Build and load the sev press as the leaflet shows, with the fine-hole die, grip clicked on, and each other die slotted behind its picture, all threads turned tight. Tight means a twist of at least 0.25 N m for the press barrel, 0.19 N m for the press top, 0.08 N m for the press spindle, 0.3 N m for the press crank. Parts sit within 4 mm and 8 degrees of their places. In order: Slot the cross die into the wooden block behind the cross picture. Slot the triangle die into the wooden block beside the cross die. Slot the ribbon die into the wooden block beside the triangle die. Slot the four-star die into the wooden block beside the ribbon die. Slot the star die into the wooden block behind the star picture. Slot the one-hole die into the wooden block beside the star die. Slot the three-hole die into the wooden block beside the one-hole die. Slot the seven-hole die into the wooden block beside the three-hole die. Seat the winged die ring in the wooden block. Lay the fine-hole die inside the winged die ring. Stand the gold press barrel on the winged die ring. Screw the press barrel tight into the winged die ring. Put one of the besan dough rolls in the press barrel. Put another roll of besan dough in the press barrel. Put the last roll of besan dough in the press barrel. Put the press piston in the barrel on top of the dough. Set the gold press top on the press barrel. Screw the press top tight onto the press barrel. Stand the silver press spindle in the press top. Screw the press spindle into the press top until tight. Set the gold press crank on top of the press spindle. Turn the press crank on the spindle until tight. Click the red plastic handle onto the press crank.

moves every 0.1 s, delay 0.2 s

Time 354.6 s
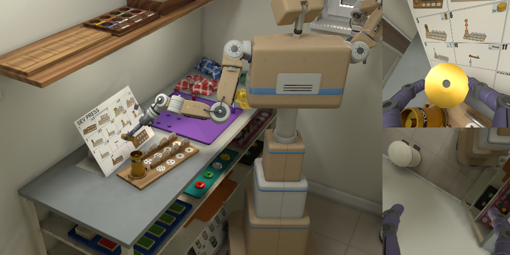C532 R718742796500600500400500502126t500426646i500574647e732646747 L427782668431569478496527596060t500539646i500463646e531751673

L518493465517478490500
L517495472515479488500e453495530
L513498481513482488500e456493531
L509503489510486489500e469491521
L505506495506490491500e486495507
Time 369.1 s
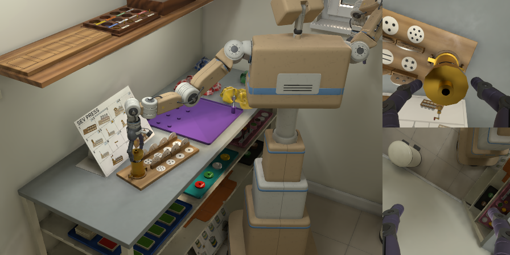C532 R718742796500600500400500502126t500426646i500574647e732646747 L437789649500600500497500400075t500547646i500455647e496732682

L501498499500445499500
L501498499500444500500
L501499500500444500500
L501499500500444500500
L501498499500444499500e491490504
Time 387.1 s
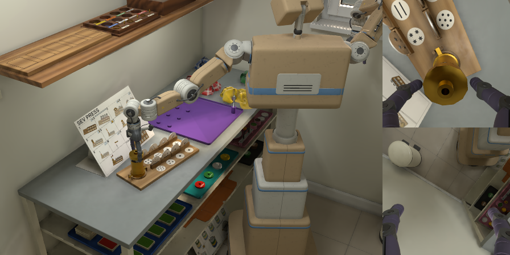C532 R718742796500600500400500502126t500426646i500574647e732646747 L437790649500600500540500409075t500546646i500454647e495724676

L501481501e499508509
L502478500e498506508
L502480500e498503506
L501485500e498500504
L501491500
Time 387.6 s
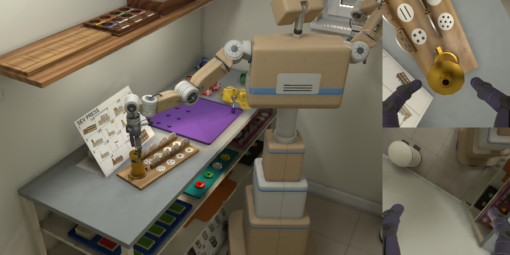C532 R718742796500600500400500502126t500426646i500574647e732646747 L437781649500600500540500409075t500546646i500454647e495729681

hold
hold
hold
L501498499
R501495499e500495500 L501494499e500496500
R501487499e499488500 L501487499e500489501
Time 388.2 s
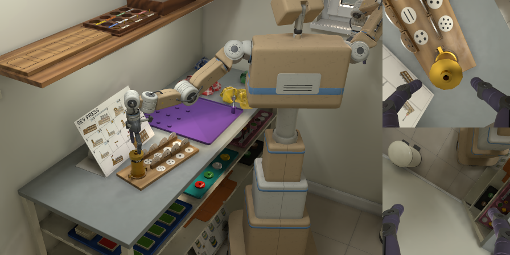C532 R718742796500600500400500502126t500426646i500574647e732646747 L437779649500600500541500409075t500546646i500454647e495729681

R501479500e499480499 L501479499e500483501
R502474500e499477498 L501473499e500480501
R502473499e499476498 L501472499e499479501
R501477499e499478499 L501476499e500480501
R501480499e500480500 L501479499e500481501
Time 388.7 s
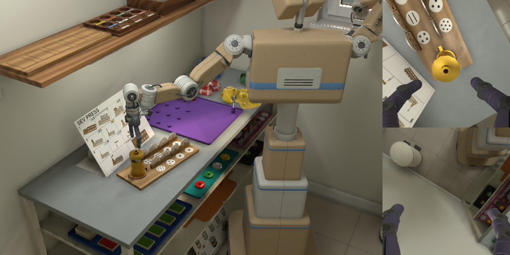C532 R718731796500600500400500502126t500426646i500574647e731636746 L437768649500600500540500409075t500546646i500454647e494720682

R501480499e500480500 L501479500e500481501
R502479499e500480500 L501479500e500481500
R502482499e500481501 L501481499e501482500
R501489499e501485503 L501487499e501484500
hold
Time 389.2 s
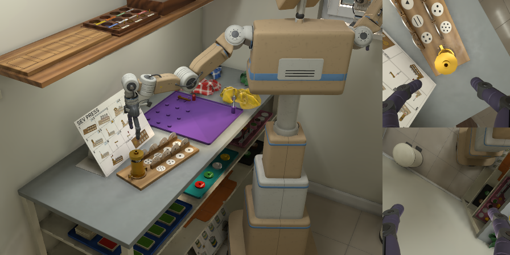C532 R718721796500600500400500502126t500426646i500574647e731625746 L437758649500600500540500409075t500546646i500454647e495710682

hold
hold
hold
hold
L510502512500496502500t500489500i500511500
L519507527499491503500t500488500i500512500
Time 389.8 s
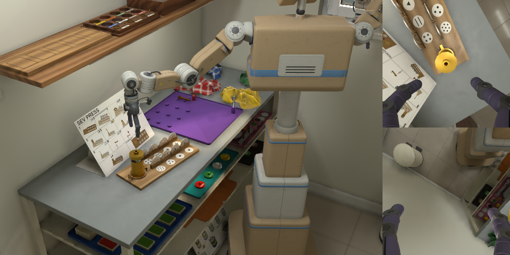C532 R718720796500600500400500502126t500426646i500574647e731623747 L437757649500600500541500409075t500546646i500454647e495708682

R502499500 L521516542499487504500t500488500i500512500
L518523552500485504500t500488500i500512500
L513527555501486504500t500497500i500504500e529535535
L510530556501486504500t500490498i500515497
L509532556502486503500t500497499i500504499
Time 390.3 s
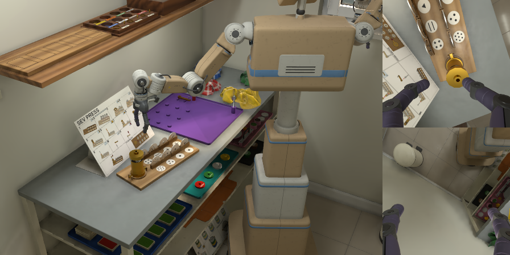C532 R718720796500600500400500502126t500426646i500574647e731623747 L445765668494600498558502418043t500529646i500470647e507730699

L510531554502487503500t500489497i500514496
L512530555502487503500t500502501i500498501
L515529556503488503500t500496500i500507499
L519526556503488503500t500504502i500494502
R501499499 L522523555503488503500t500503501
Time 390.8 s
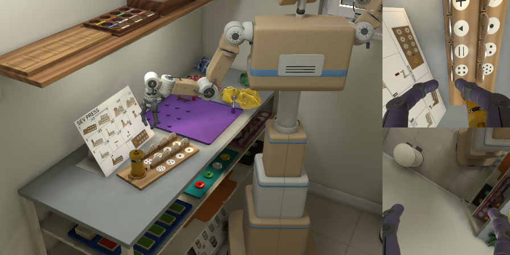C532 R718720796500600500400500502126t500426646i500574647e731623747 L450782699489599497575506435027t500523645i500479645e523740711

L526520554503489502500
L531518553504489502500
L535515552504490502500
L537511550504490501500
L541508549504490501500
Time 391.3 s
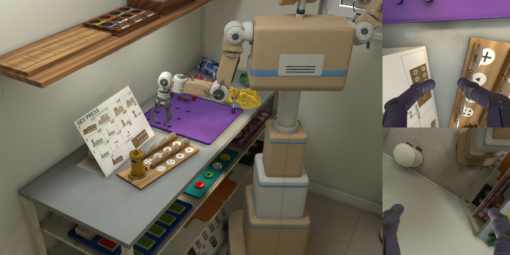C532 R719720796500600500400500502126t500426646i500574647e731623747 L466794731485599498588513454034t500525646i500475646e539744712

L543505546504490500500
L546502545504490500500
L547499543504490500500
L548497541505491499500
L550495540505491499500
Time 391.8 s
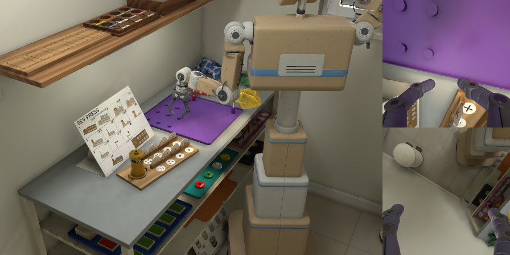C532 R719720796500600500400500502126t500426646i500574647e732623746 L489797756483599500595516472034t500525646i500475646e543744705

L552492537504491499500
L553490535504491498500
L553488533505491497500e489500517
L554486532505490497500e492501523
L555484530505490497500e494500528
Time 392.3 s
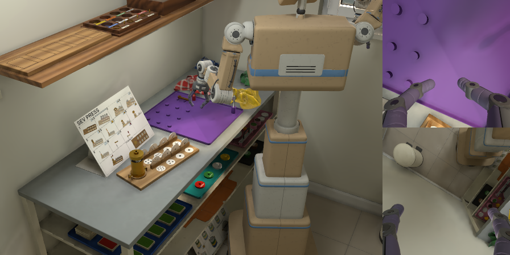C532 R719720796500600500400500502126t500426646i500574647e732623746 L514793774483599504598517488034t500526646i500475646e534743707

L555482528505490497500e498500532
L556480526505489497500
L555480524506488496500
L555481522508486494500
L552484519508484492500
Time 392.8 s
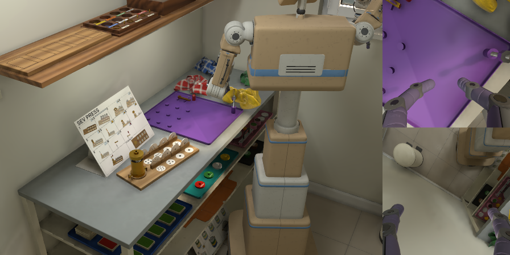C532 R719720796500600500400500502126t500426646i500574647e732623746 L544785790485598510599514508034t500526646i500475646e532742724

L535497511507486492500
L515509504505490494500
L504509499503495496500
hold
hold
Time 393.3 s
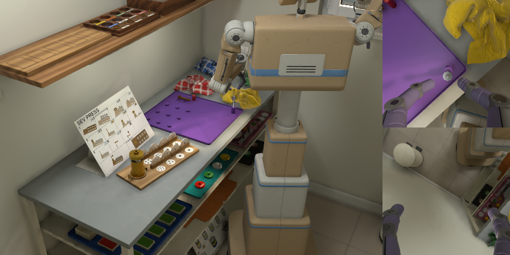C532 R719720796500600500400500502126t500426646i500574647e732623746 L563783798492598519595501532034t500526646i500475646e536742728

hold
hold
hold
hold
L498499498
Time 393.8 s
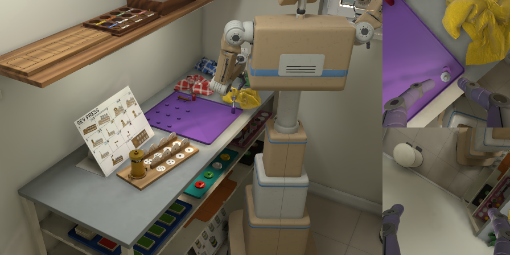C532 R719720796500600500400500502126t500426646i500574647e732623746 L563783797493598519595500532034t500526646i500475646e537742728

hold
hold
hold
L499506500501499500500
L498513500
L498516499
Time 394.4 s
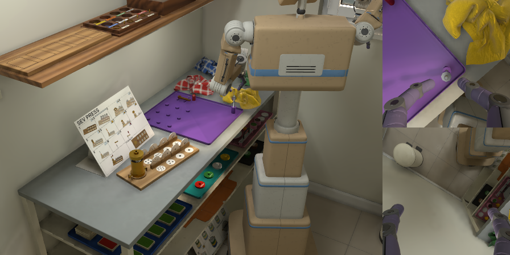C532 R719720796500600500400500502126t500426646i500574647e732623746 L562784797493598520595500532034t500526646i500475646e537743727

L499516499
L499516499
L499515498
L499514498
L499512499
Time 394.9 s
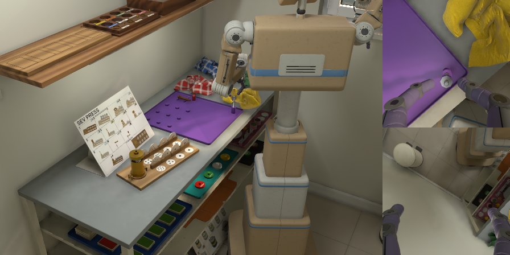C532 R719720796500600500400500502126t500426646i500574647e732623746 L562793798493598520594500533034t500526646i500475646e539743724

L499506499
hold
hold
L500499498t500495500i500504500
hold
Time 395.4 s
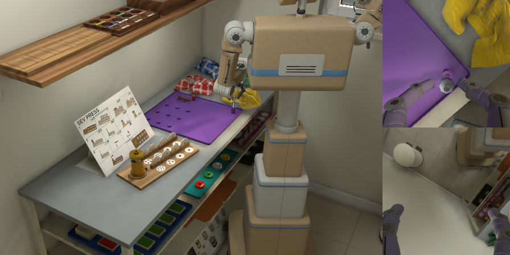C532 R719720796500600500400500502126t500426646i500574647e732623746 L562797797493598520595500533034t500526646i500475646e541744723

Lt500495500i500504500
Lt500495500i500504500
Lt500495500i500504500
Lt500495500i500504500
Lt500499500i500500501
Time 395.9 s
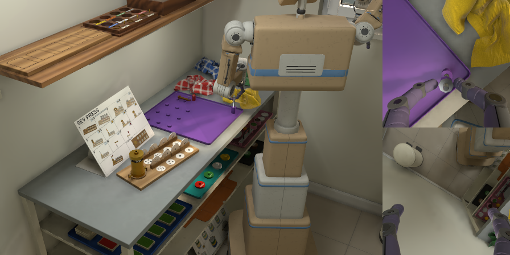C532 R719720796500600500400500502126t500426646i500574647e732623746 L562797797493598520595500533020t500517646i500481646e540744723

Lt500491496i500514495
Lt500482491i500527487
Lt500476487i500536479
Lt500477488i500535481
Lt500477488
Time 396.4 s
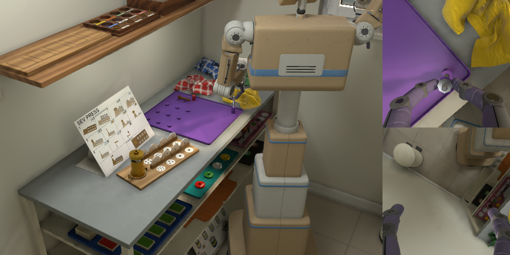C532 R719720796500600500400500502126t500426646i500574647e732623746 L562797797493598520595500533015t500514645i500483646e540744723

L500498499
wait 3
Lt500488495i500519492
Lt500501500i500501500
Lt500502500i500498500
Lt500503500i500496500
Lt500506500i500495500
Lt500507500i500495500
Li500498500
